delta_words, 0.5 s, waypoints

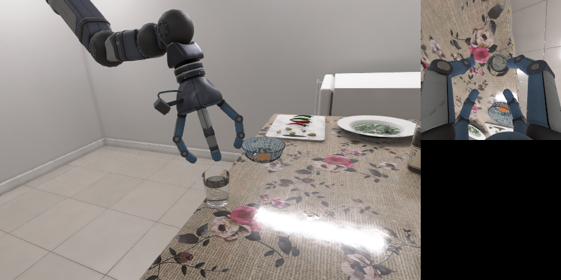R -7 206 490, 23 95 -20, -6 22 97, 82, tips 0 -49 147, 49 0 147, 0 49 147, -49 0 147. Camera 334, -3 35 94, 100 7 0

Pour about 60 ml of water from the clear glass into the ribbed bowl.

R down 28 tipaway 0 open 1t500501500i500500500m500500500r500500500
